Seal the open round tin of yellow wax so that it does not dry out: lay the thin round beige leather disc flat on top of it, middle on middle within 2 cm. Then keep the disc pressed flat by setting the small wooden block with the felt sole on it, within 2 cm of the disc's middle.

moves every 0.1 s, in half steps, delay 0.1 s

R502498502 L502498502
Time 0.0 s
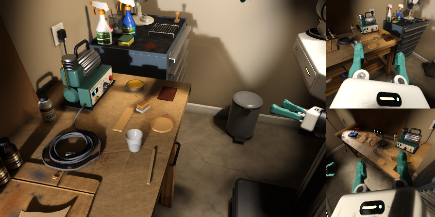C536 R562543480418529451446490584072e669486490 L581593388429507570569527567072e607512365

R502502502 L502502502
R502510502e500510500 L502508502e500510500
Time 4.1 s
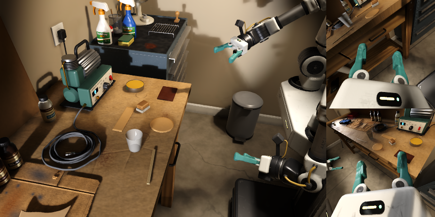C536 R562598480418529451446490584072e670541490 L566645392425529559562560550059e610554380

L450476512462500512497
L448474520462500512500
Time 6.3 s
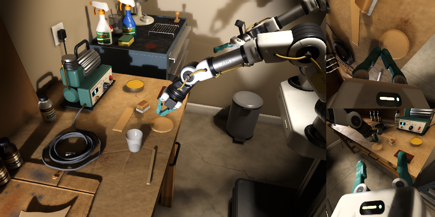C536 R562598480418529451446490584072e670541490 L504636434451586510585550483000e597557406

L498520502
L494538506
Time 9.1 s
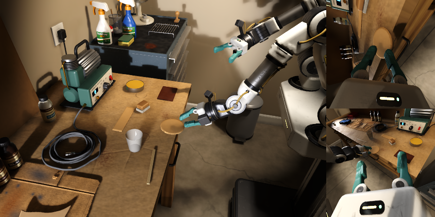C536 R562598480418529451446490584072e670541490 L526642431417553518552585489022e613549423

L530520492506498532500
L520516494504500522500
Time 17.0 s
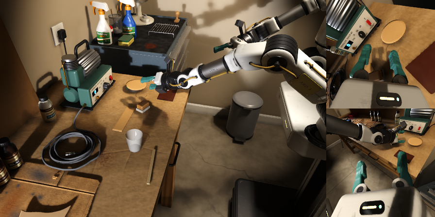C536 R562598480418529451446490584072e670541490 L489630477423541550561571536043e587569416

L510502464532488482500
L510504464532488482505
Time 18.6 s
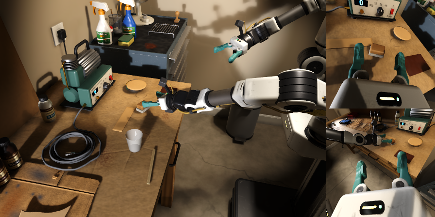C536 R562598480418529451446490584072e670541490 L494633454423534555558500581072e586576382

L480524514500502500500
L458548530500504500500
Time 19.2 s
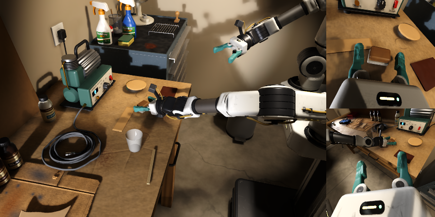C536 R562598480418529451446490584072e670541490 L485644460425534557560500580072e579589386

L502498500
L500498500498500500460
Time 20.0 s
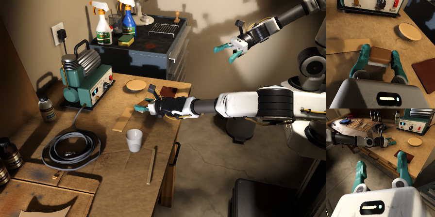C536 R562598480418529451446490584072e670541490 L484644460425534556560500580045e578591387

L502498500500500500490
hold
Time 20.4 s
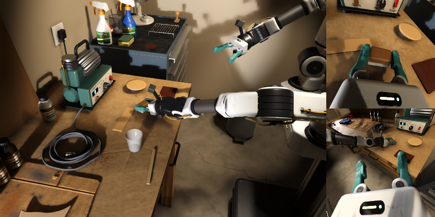C536 R562598480418529451446490584072e670541490 L484644460425534556560500580045e578591387

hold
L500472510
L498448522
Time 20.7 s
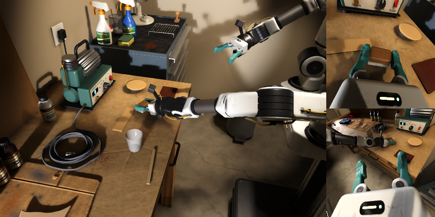C536 R562598480418529451446490584072e670541490 L484644460425534556560500580045e578591387

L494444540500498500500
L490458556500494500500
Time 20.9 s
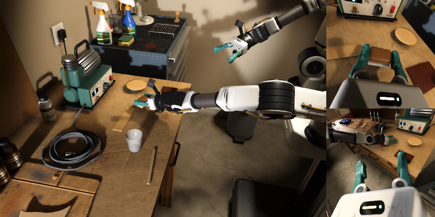C536 R562598480418529451446490584072e670541490 L484638463425534556560500580046e579587389

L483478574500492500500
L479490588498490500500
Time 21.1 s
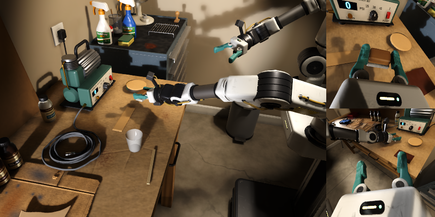C536 R562598480418529451446490584072e670541490 L482634469424534555558500581047e579584395

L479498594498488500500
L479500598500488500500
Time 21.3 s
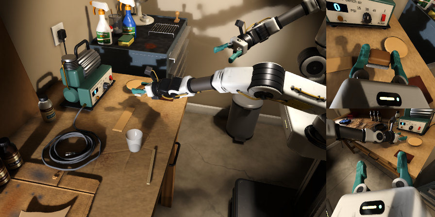C536 R562598480418529451446490584072e670541490 L480634478422535552556500583047e578584406

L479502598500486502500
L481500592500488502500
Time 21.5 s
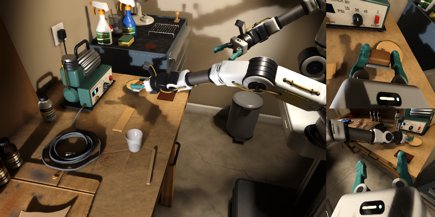C536 R562598480418529451446490584072e670541490 L477635488420535549553499585047e578586418

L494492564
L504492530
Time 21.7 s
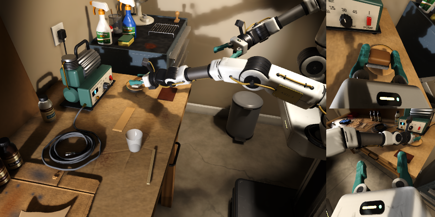C536 R562598480418529451446490584072e670541490 L475635497419535547550500587047e581592432

L504496502500498502490
L502498496500500502490
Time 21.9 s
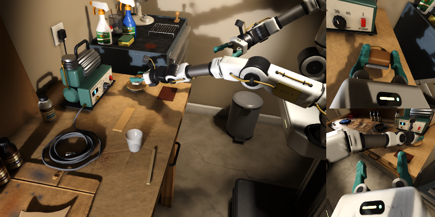C536 R562598481418529451446490584072e670541490 L475634499418534546549500587045e582593436

L500498498500500500490
L500500498
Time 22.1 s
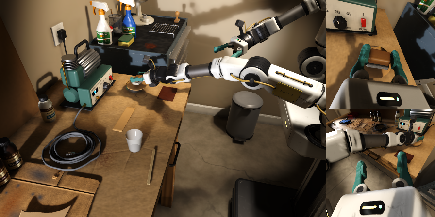C536 R562598480418529451446490584072e670541490 L475634499418534546549500587045e582593437

hold
hold
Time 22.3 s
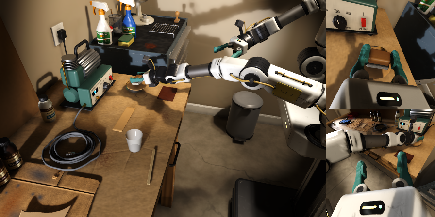C536 R562598480418529451446490584072e670541490 L475635499418534546549500587045e582594437

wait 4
L504496496
hold
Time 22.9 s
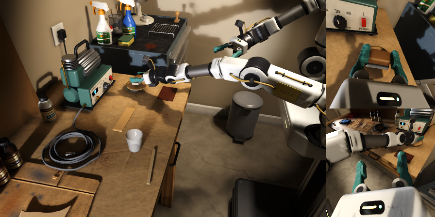C536 R562598480418529451446490584072e670541490 L475635499418534546549500587045e582594437

hold
hold
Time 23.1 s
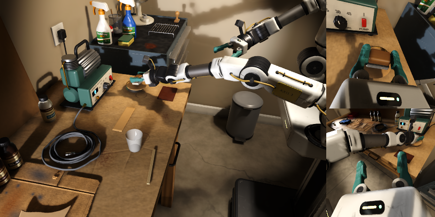C536 R562598480418529451446490584072e670541490 L475634499418534546549500587045e582593436

L498508500
L496516502
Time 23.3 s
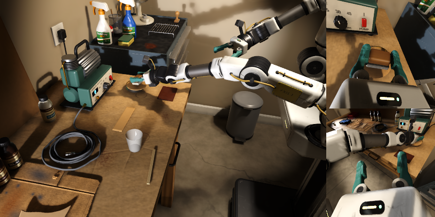C536 R562598480418529451446490584072e670541490 L475634499418534546549500587045e582593436

L498516502
L500512500500500502525
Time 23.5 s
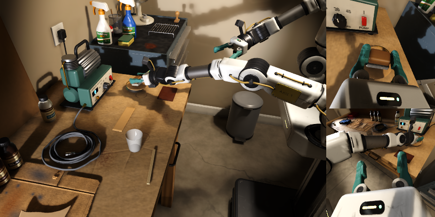C536 R562598480418529451446490584072e670541490 L474636499418535546549500587045e582596437

hold
L502512498500500498500
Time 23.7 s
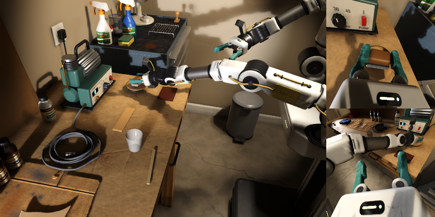C536 R563598480418529451446490584072e670541490 L474636499418533546549501587045e582597437

hold
hold
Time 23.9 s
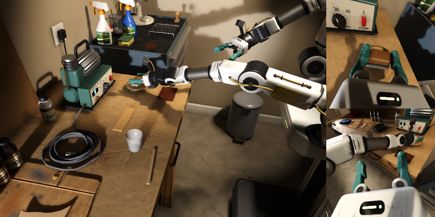C536 R563598480418529451446490584072e670541490 L474636499417533546549500587045e582598437

hold
L504494498
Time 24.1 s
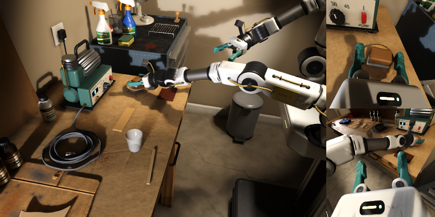C536 R562598480418529451446490584072e670541490 L474639499418534546549500587070e582598437

hold
hold
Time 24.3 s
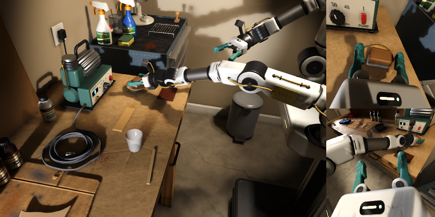C536 R562598480418529451446490584072e670541490 L474638499418534546549500587070e582598437

hold
hold
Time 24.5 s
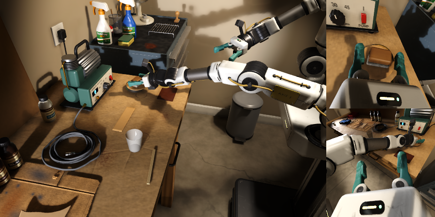C536 R562598480418529451446490584072e670541490 L474638499418534546549500587070e582598437

hold
L516476490
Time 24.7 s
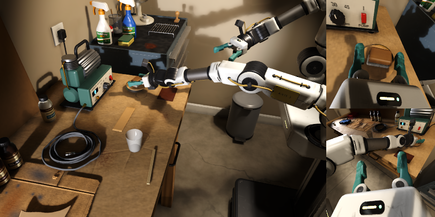C536 R562598480418529451446490584072e670541490 L474638499418534546549500587070e582598437

L528454484
L538440478
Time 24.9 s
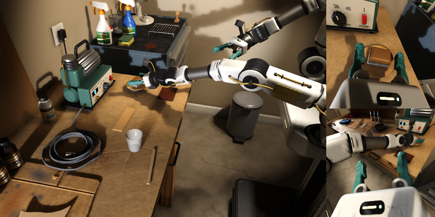C536 R562598480418529451446490584072e670541490 L476636498418534546549500587070e582595436

L544442474
L550440472
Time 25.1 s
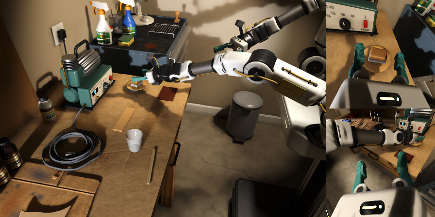C536 R562598480418529451446490584072e670541490 L480630496418534546549500587070e583586433

L556438470
L558438468
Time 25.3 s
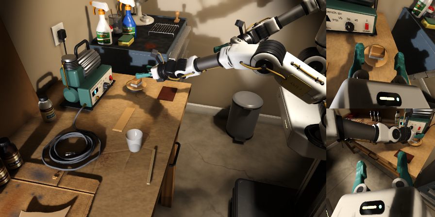C536 R562598480418529451446490584072e670541490 L485624493418534546549500587070e586577429

L556442468
L536462478
